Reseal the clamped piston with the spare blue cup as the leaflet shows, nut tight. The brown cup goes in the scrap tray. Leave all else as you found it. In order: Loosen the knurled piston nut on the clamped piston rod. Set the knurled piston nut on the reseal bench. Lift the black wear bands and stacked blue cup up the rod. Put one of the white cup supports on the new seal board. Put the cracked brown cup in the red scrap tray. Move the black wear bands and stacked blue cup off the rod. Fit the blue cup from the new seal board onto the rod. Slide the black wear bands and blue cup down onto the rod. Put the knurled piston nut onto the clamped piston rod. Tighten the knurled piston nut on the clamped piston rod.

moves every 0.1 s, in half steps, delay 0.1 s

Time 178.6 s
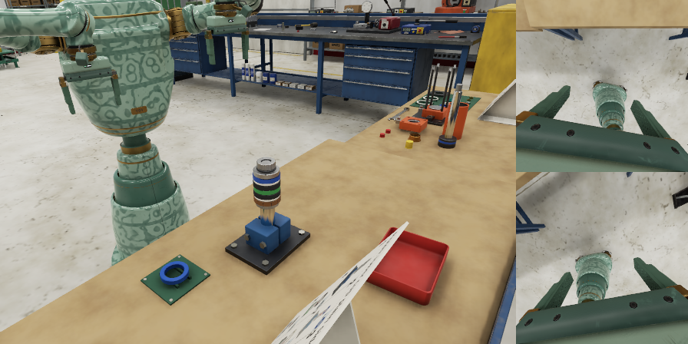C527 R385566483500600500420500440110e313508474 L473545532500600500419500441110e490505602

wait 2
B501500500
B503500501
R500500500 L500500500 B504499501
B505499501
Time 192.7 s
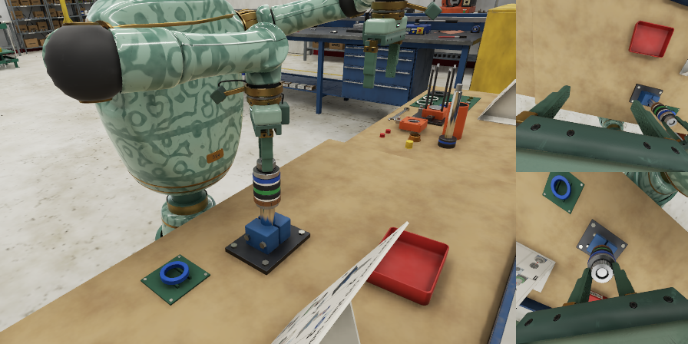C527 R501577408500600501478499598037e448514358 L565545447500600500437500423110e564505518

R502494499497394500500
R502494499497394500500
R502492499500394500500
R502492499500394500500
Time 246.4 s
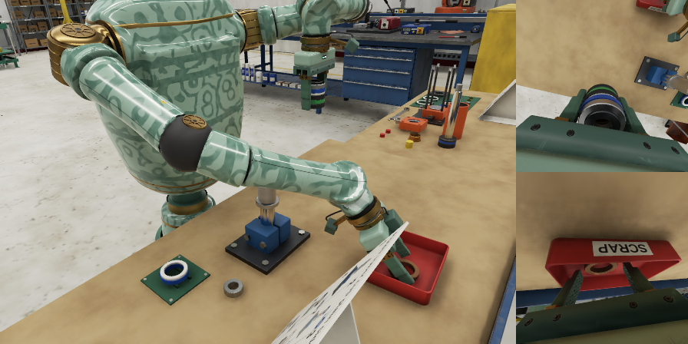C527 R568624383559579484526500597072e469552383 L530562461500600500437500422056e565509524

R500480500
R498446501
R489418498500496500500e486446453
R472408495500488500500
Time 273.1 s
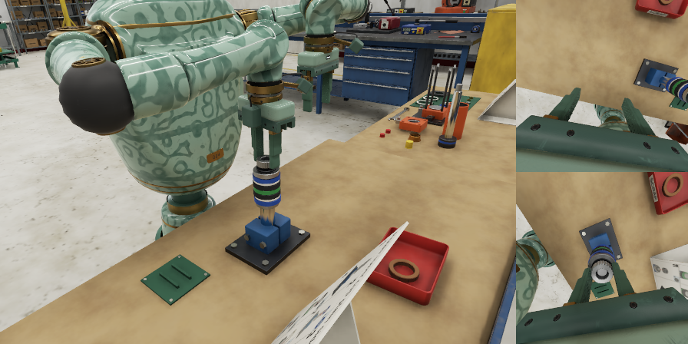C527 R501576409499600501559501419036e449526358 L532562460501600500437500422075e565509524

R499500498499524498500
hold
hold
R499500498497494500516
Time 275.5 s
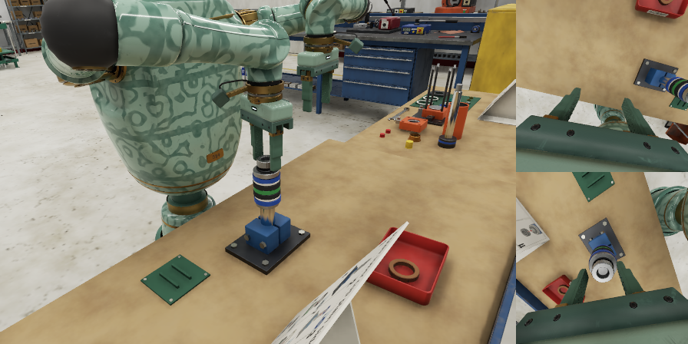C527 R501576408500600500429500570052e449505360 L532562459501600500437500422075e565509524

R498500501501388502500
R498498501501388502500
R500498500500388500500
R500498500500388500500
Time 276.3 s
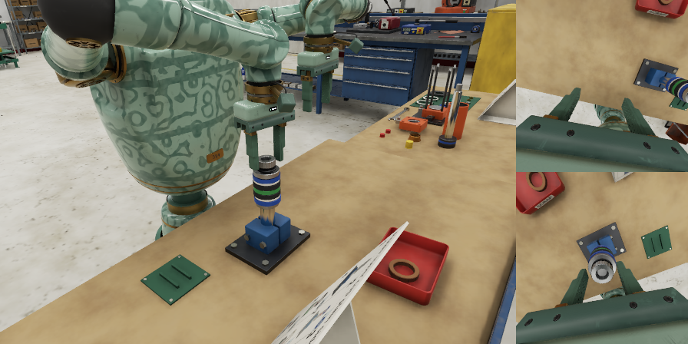C527 R501576408500600500429500429052e449499362 L532562459501600500437500422075e565509524

R500498500
R500498500500496500500
hold
hold
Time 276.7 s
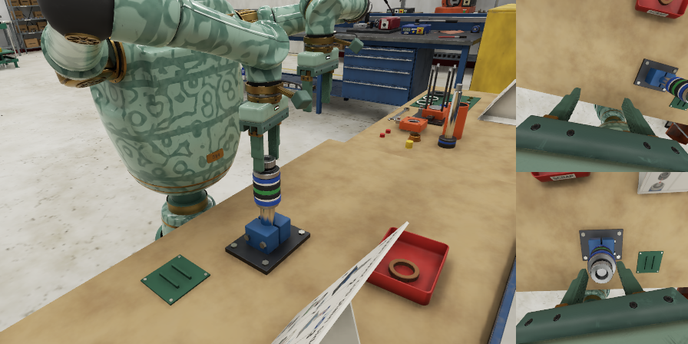C527 R501576408500600500453500412052e449498363 L532562459501600500437500422075e565509524

R500500500499506498460
R500500500499518498460
R498498501500554500460
R497498500500590500500
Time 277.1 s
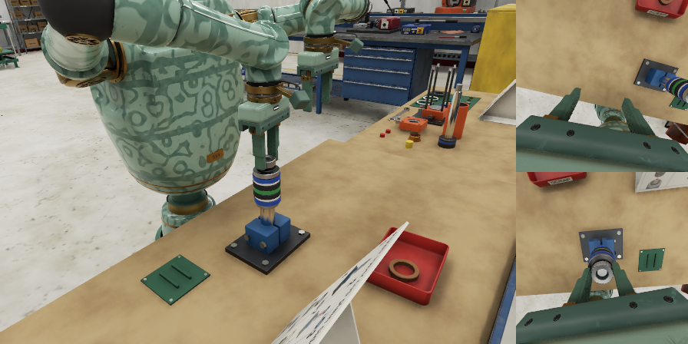C527 R501576408500600500437500422037e449499362 L532562459501600500437500422075e565509524

R498498501500608500500
R498498501500612500500
R498498501499612498500
R500498503499612498500
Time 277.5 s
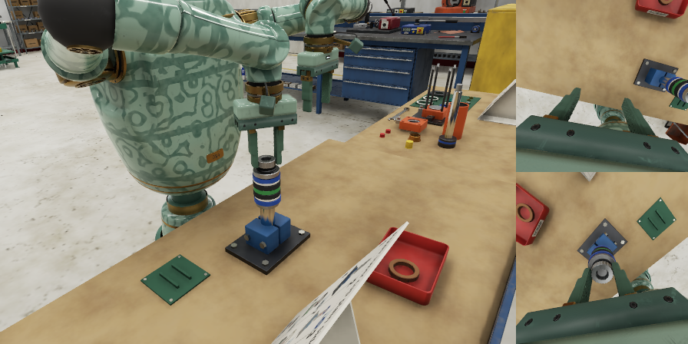C527 R501576408500600500400500492037e449501361 L532562459501600500437500422075e565509524

R501498502499612498500
R501498502500614497500
R501498502500612497500
R503498500500612497500
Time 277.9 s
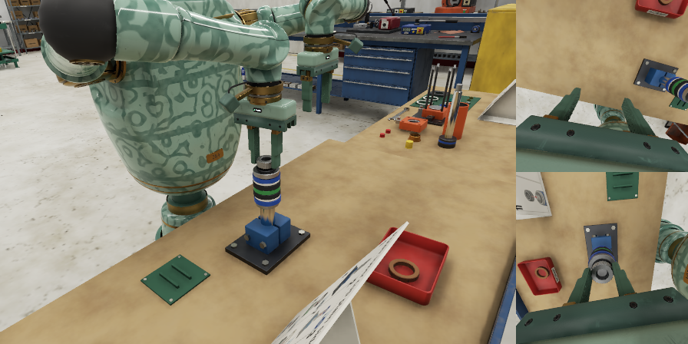C527 R501576408499600500427499568037e449505360 L532562459501600500437500422075e565509524

R503498500498612497500
R503498500498614497500
R504500499498612497500
R504500499498612497500
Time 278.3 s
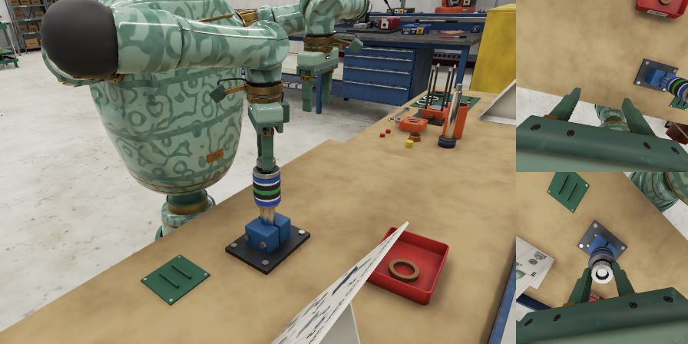C527 R500576409499600501501499600037e449510359 L532562459501600500437500422075e565509524

R504500499498612497500
R503500498498612497500
R503500498496614498500
R505500497497614500500
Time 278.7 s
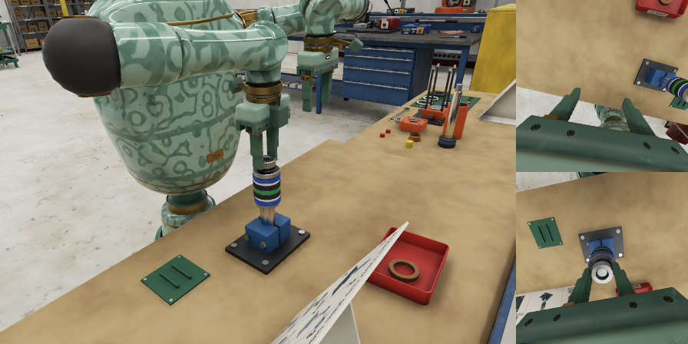C527 R501576409500600501575500566037e448515358 L532562460501600500437500422075e565509524

R502500496499612498500
R502500496499614498500
R502500496497614500500
R502500496497612500500
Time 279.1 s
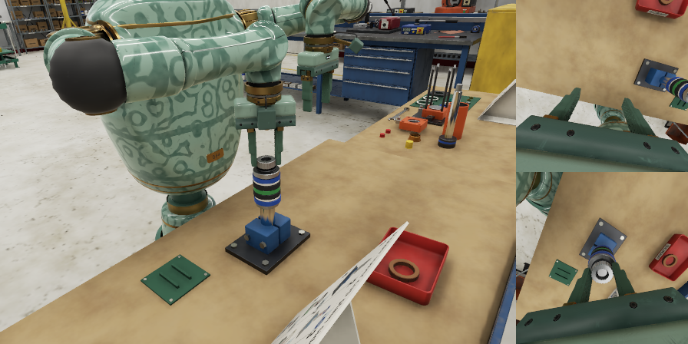C527 R501576409500600501599500489037e449520358 L532562460501600500437500422075e565509524

R501500494499612498500
R499500496499612498500
R499500496499612498500
R498500497499606498500
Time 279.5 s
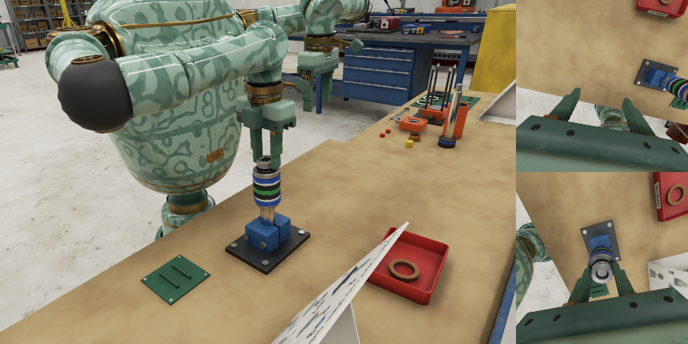C527 R501576409500600500559500419037e449526358 L532562460501600500437500422075e565509524

R498500497499568498500
hold
hold
hold
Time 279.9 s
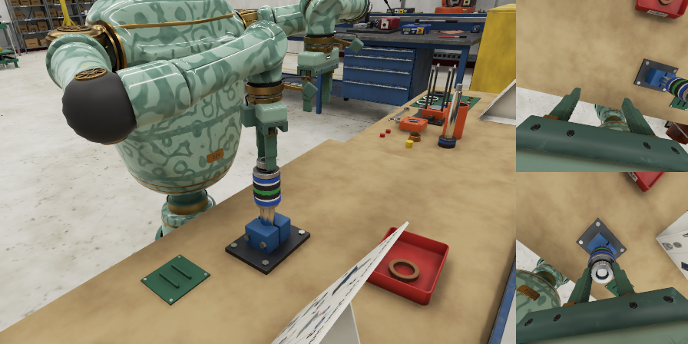C527 R501576409500600501532500405037e449529358 L532562460501600500437500422075e565509524

R498500497498496501515
R498500497498484501500
R497498500500446500500
R500498503500408500500
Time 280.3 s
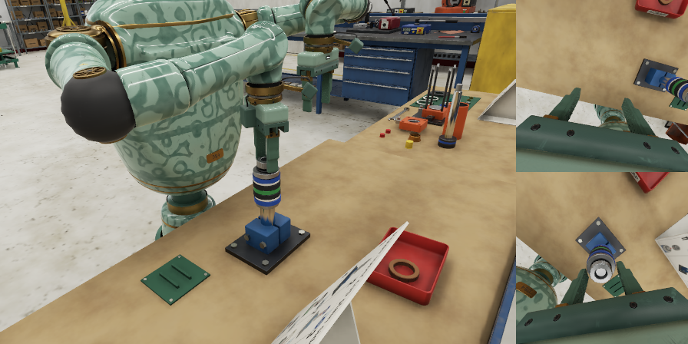C527 R501576408500600500548500413052e449527358 L532562459501600500437500422075e565509524

R500498503500390500500
R500498500500388500500
R499500498500388500500
R499500498500388500500
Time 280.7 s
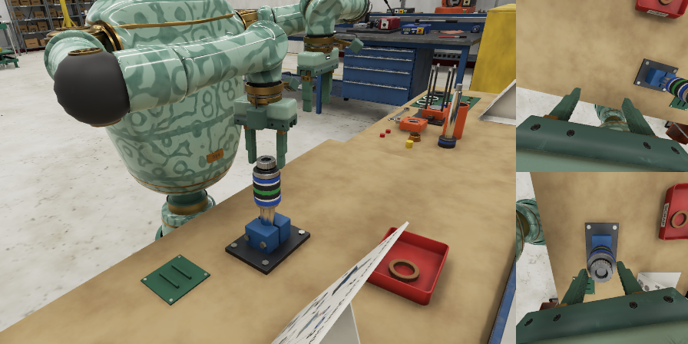C527 R501576408500600500597500476052e449521358 L532562459501600500437500422075e565509524

R498498501500388500500
R498498501500388500500
R500498500498388501500
R500498500498388501500
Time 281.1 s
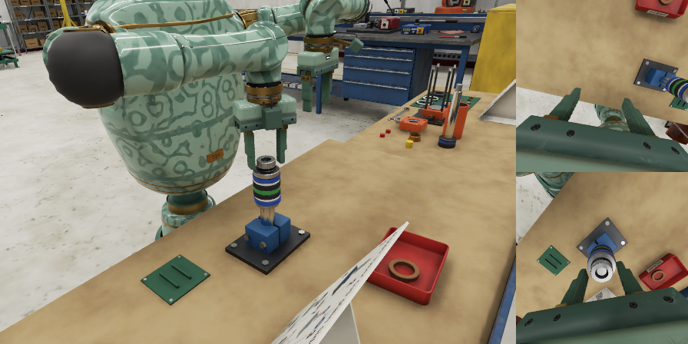C527 R501576408500600500583500556052e449515358 L532562459501600500437500422075e565509524

R498498501501388502500
R498500501501388502500
R500500500500388500500
R500498500500388500500
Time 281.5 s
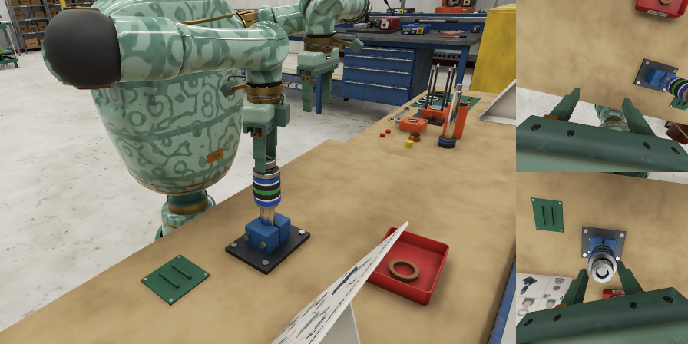C527 R501576408500600500515500599052e449510359 L532562459501600500437500422075e565509524

R498498501501388502500
R500498500501388502500
R500498500500388500500
R498500501500388500500
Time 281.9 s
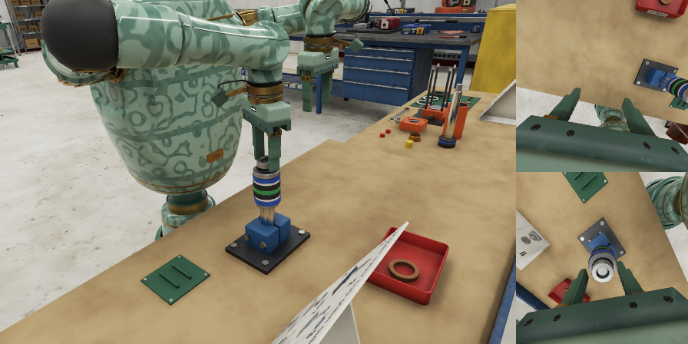C527 R501576408500600500445500584052e449507360 L532562459501600500437500422075e565509524

R498500501500388500500
R500500500500388500500
R500498500501388502500
R500498500500388503500
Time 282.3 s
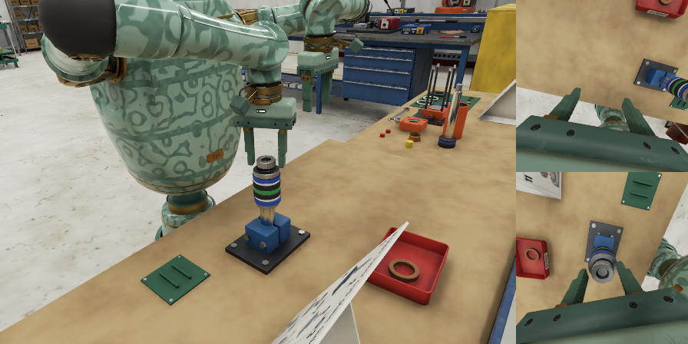C527 R501576408500600500401500515052e449503361 L532562459501600500437500422075e565509524

R500498500498388501500
R500498500500388500500
R498500501501388502500
R498500501501396502500
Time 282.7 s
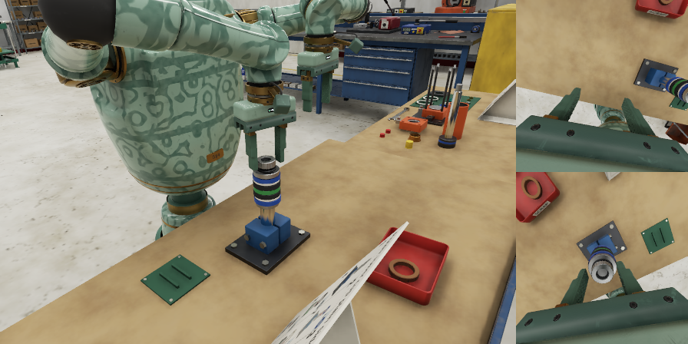C527 R501576408500600500429500430052e449499362 L532562459501600500437500422075e565509524

R498498501500434500500
R500498500500476500500
hold
hold
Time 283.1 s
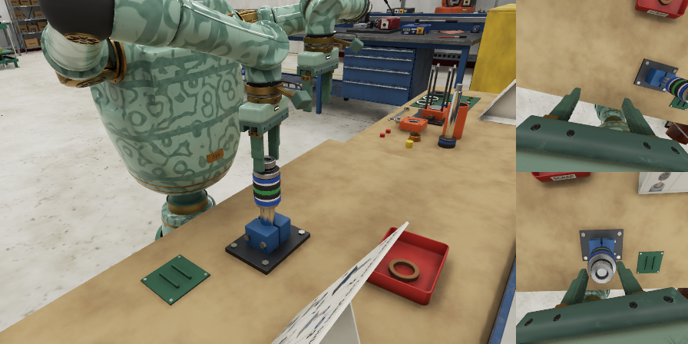C527 R501576408500600500453500412052e449498363 L532562459501600500437500422075e565509524

R498500501500506500460
R498500501500516500460
R497498500500552500463
R497498500499590498500
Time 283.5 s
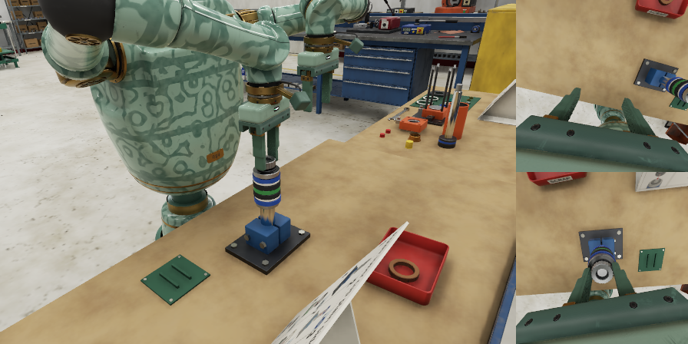C527 R501576408500600500444500417037e449498363 L532562459501600500437500422075e565509524

R498498501499610498500
R498498501500614500500
R498500501500612500500
R498500501499612498500
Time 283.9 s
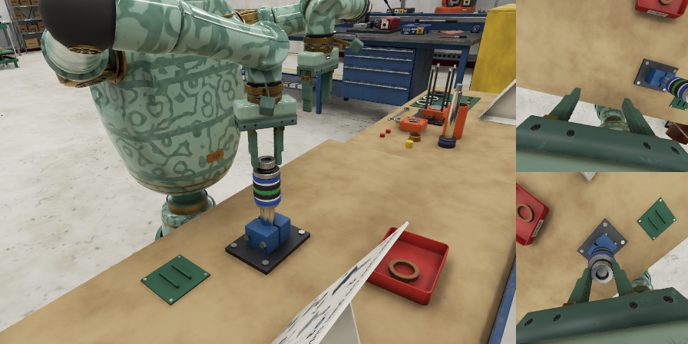C527 R501576408499600500400499492037e449502361 L532562459501600500437500422075e565509524

R501500502499612498500
R501500502500612497500
R501500502500612497500
R503500500499612498500
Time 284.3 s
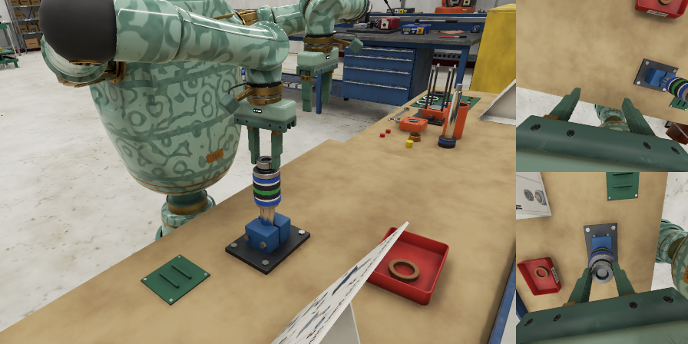C527 R501576408499600500427499568037e449505360 L532562459501600500437500422075e565509524

R503500500498612497500
R503500500498612497500
R504500499498614497500
R504500499498614497500
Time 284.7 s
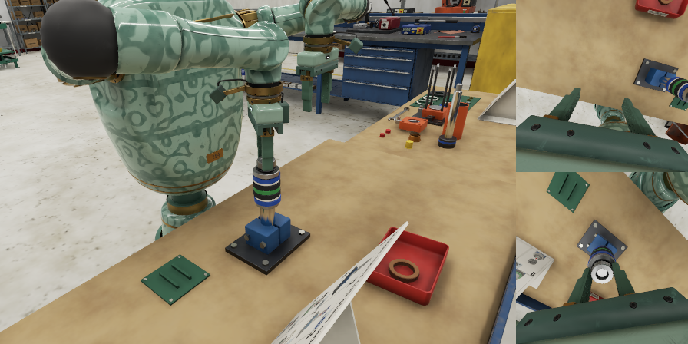C527 R501576409499600501502499600037e449510359 L532562459501600500437500422075e565509524

R504500499498612497500
R503500498498612497500
R503500498497612500500
R503500498499614498500
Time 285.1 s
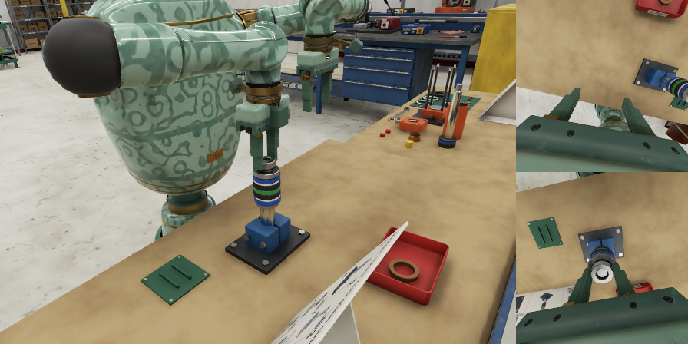C527 R501576409500600501568500574037e448513358 L532562460501600500437500422075e565509524

R502500496499612498500
R502500496499612498500
R502500496499614498500
R502500496499612498500
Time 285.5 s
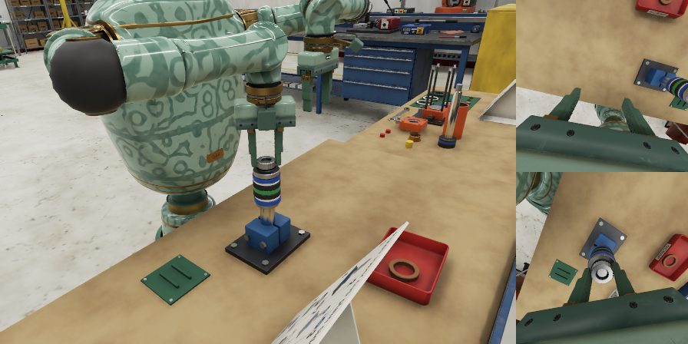C527 R501576409500600501599500489037e449520358 L532562460501600500437500422075e565509524

R502500496499612498500
R499500496499612498500
R499500496499614498500
R499500496497606500500
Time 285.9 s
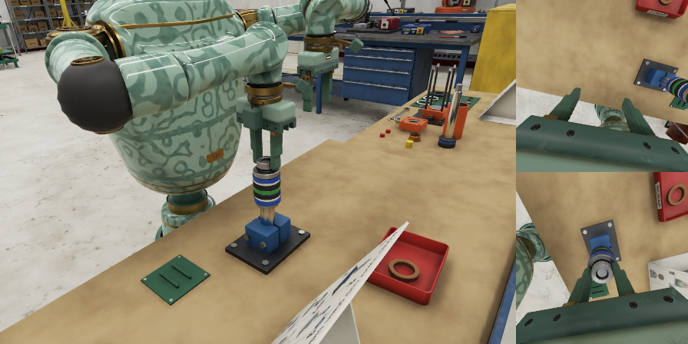C527 R501576409500600501558501419037e449527358 L532562460501600500437500422075e565509524

R498500497497566500500
R498500497497524500500
hold
hold
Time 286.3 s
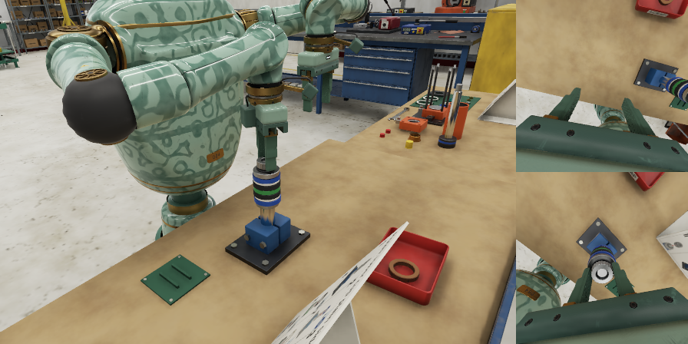C527 R501576409500600501532501405037e449529358 L532562460501600500437500422075e565509524

R498500497497494500515
R498500497497484500500
R497498500499446498500
R498498501500408500500
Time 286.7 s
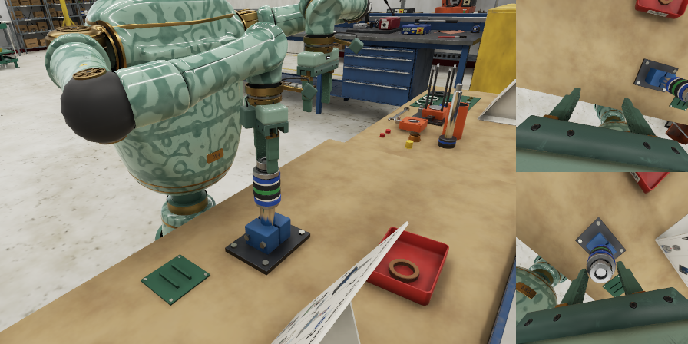C527 R501576408500600500541500409052e449528358 L532562459501600500437500422075e565509524

R500498500498390501500
R500498500498388501500
R500500500500388500500
R498500501501388502500
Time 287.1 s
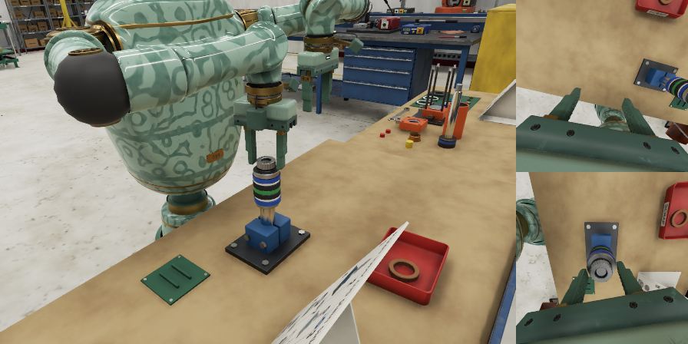C527 R501576408500600500597500476052e449521358 L532562459501600500437500422075e565509524

R498498501501388502500
R500498500500388500500
R500498500500388500500
R498498501500388500500
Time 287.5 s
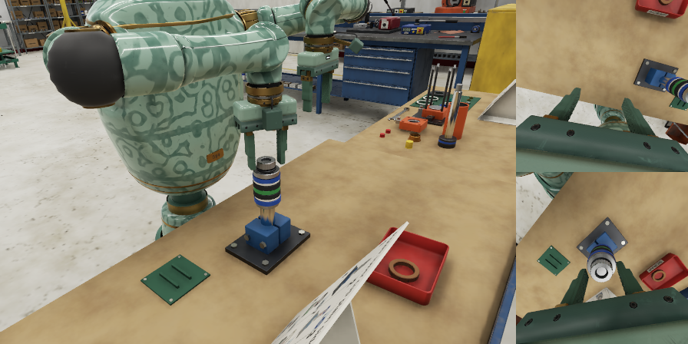C527 R501576408500600500583500555052e449515358 L532562459501600500437500422075e565509524

R500498500500388500500
R500500500500388500500
R500500500500386500500
R498498501500386500500
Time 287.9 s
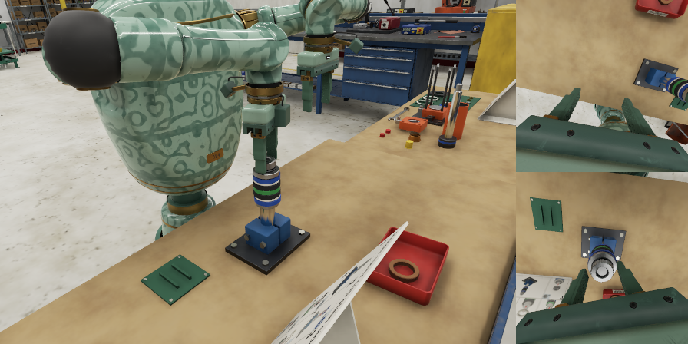C527 R501576408500600500514500599052e449510359 L532562459501600500437500422075e565509524

R498498501500388503500
R498498501500390503500
R500498500500388500500
R499500498500388500500
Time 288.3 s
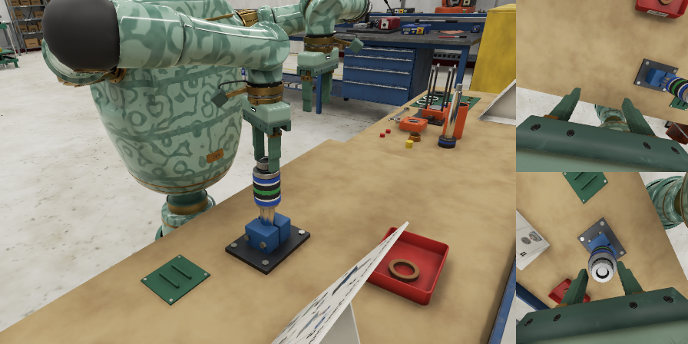C527 R501576408499600500445500584052e449507360 L532562459501600500437500422075e565509524

R499500498501388502500
R500500500501388502500
R500498503500388500500
R498498501500388500500
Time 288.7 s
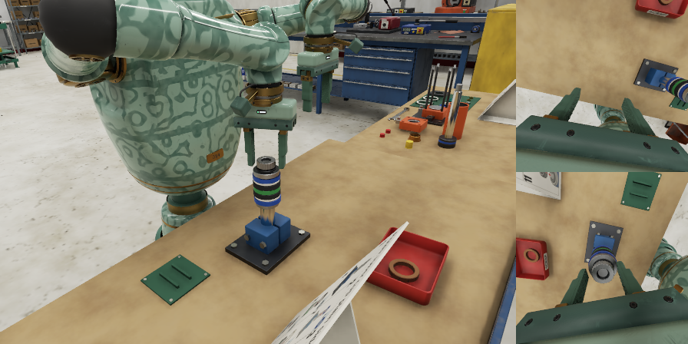C527 R501576408500600500401500515052e449503361 L532562459501600500437500422075e565509524

R498498501501388502500
R500498500500388503500
R500500500498388501500
R500500500500396500500
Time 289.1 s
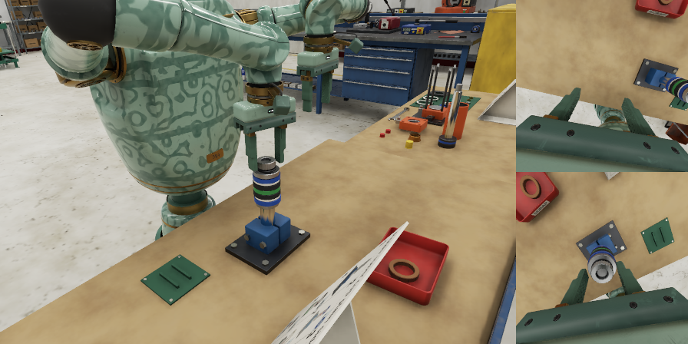C527 R501576408500600500429500429052e449499363 L532562459501600500437500422075e565509524

R498498501500434500500
R498498501500476500500
hold
hold
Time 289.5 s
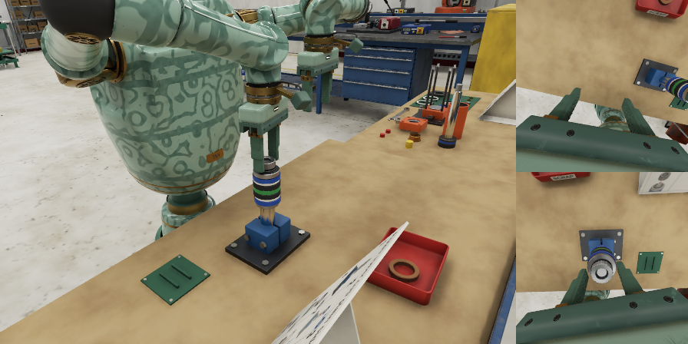C527 R501576408500600500453500412052e449498363 L532562459501600500437500422075e565509524

R500500500500506500460
R500500500500518500460
R499498498500554500463
R499500498500590500500
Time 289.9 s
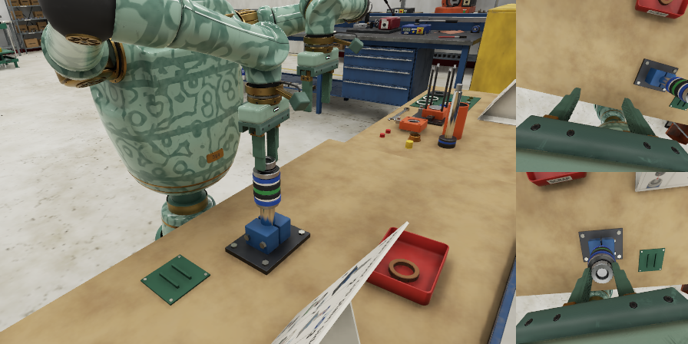C527 R501576408500600500437500422036e449499363 L532562459501600500437500422075e565509524

R500500500500608500500
R500500500499612498500
R500500500499612498500
R500500500499612498500
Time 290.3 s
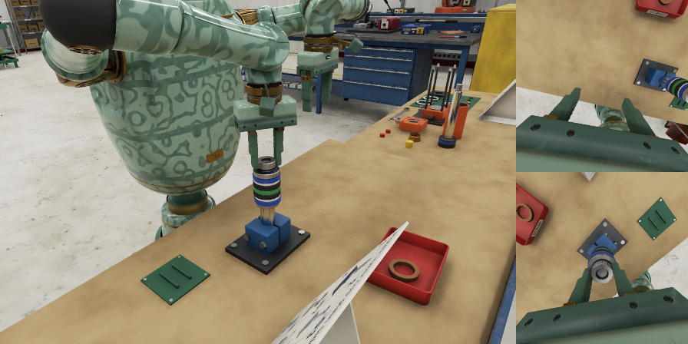C527 R501576408500600500402500482036e449501362 L532562459501600500437500422075e565509524

R500500500500612497500
R501500502500614497500
R501500502500614497500
R503500500499612498500
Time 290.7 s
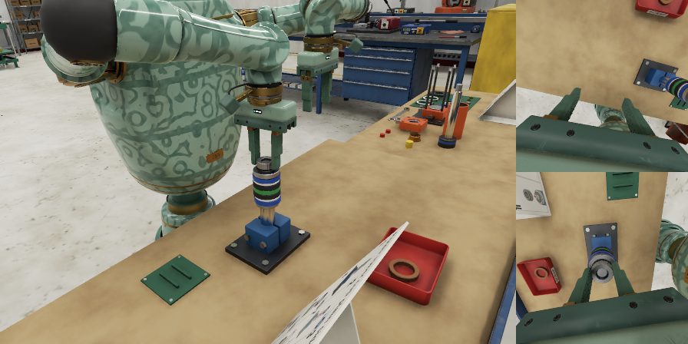C527 R501576408499600500421499561036e449504361 L532562459501600500437500422075e565509524

R503500500498612497500
R503500500498612497500
R503500500498612497500
R503500498498612497500
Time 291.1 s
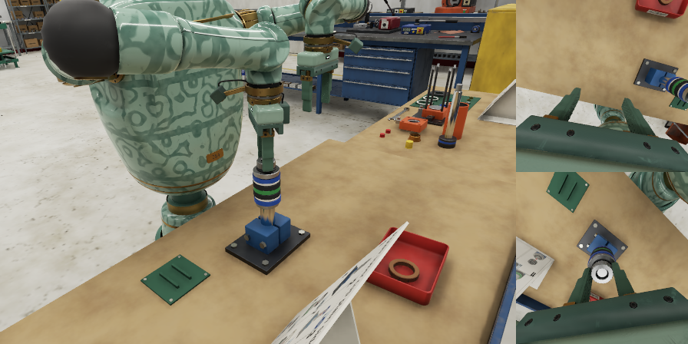C527 R501577409499600501491499600036e449509360 L532562459501600500437500422075e565509524

R503500498498612497500
R503500498498614497500
R503500498498614497500
R503500498497612500500
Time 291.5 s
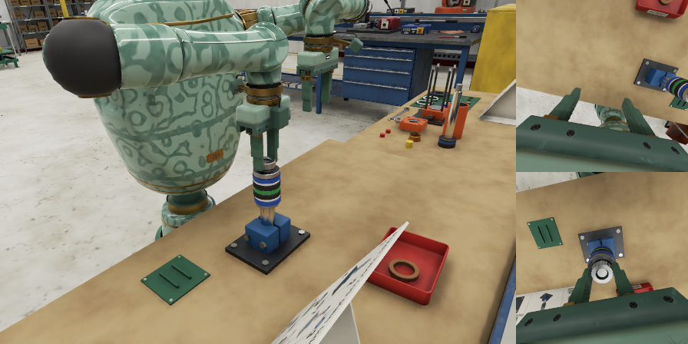C527 R501577409500600501575500566036e448515358 L532562460501600500437500422075e565509524

R503500498497612500500e502516499
R502500496497614500500
R502500496497612500500
R502500496499612498500
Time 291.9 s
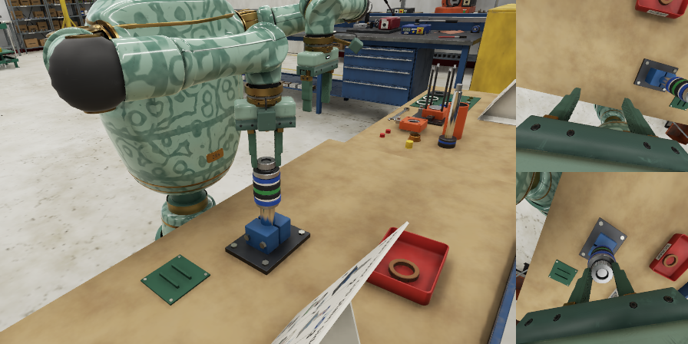C527 R501577409500600501599500489036e449520358 L532562460501600500437500422075e565509524

R500500497499612498500
R500500497499612498500
R500500497499614498500
R500500497499606498500
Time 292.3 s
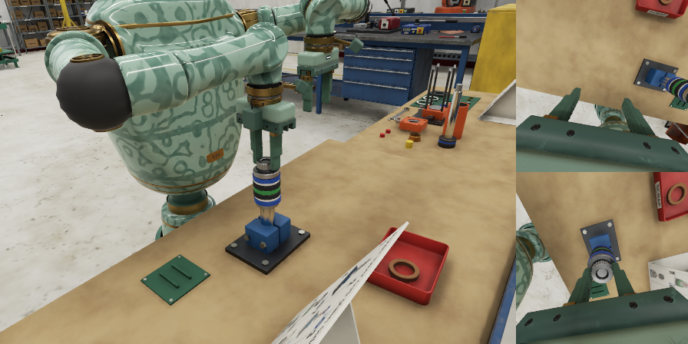C527 R501577409500600501558501419036e449526358 L532562460501600500437500422075e565509524

R499500498499566498500
R499500498499524498500
hold
hold
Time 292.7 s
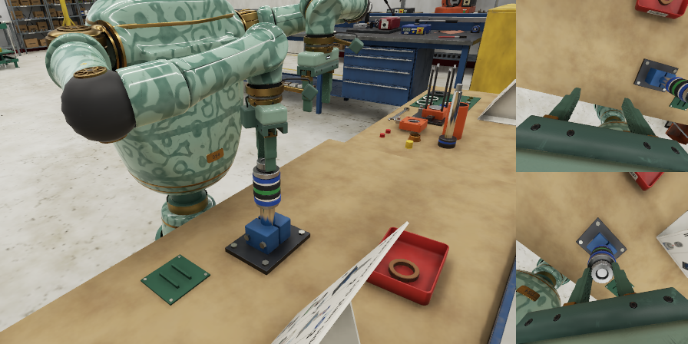C527 R501577409500600501532501405036e449528358 L532562459501600500437500422075e565509524

R499500498499494498516
R499500498499482498500
R499498498500446500500
R498498501498408501500
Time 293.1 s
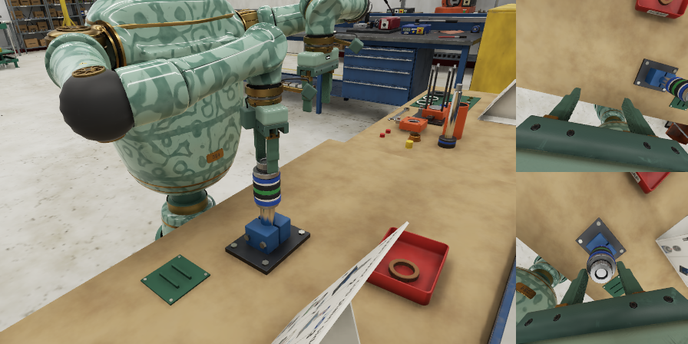C527 R501577408500600500541500409052e449528358 L532562459501600500437500422075e565509524

R498498501498390501500
R498498501500388500500
R500498500500388500500
R500500500501388502500
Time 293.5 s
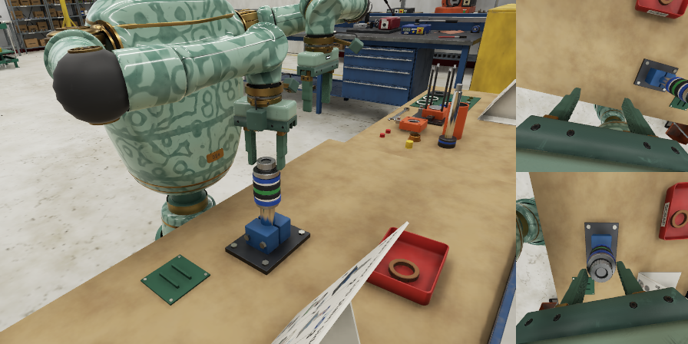C527 R501577408500600500594500466052e449522358 L532562459501600500437500422075e565509524

R498500501501388502500
R498498501500388500500
R498498501500388500500
R500500500500388500500
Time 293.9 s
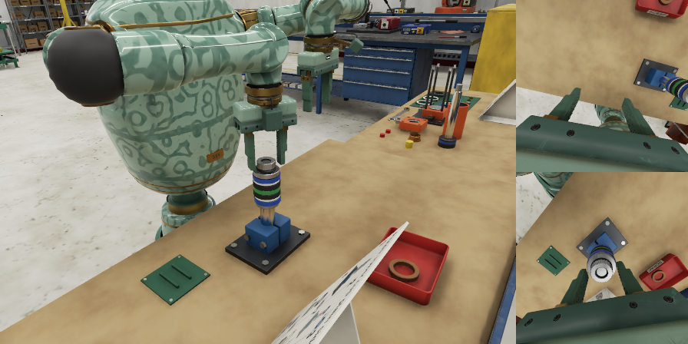C527 R501577408500600500583500556052e449515358 L532562459501600500437500422075e565509524

R500500500500388500500
R500498500500388500500
R498498501500388500500
R498498501498388501500
